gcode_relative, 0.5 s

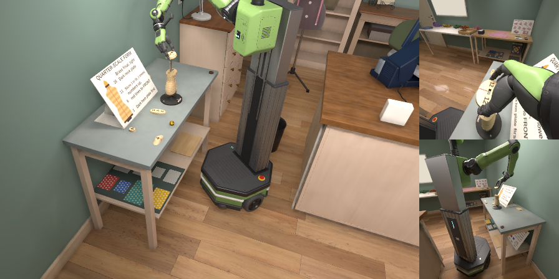R 401 -254 1078, -37 39 -85, 72 70 1, 51, tips 16 3 124, 15 93 126, 7 45 63, -10 44 55. Base. Camera 1087 1218 1811, -43 -64 -64, -86 51 6

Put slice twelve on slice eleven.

G91 G1 X-0.2 Y0.0 Z-10.9 A-1.1 B-0.5 C-1.0 S35.9
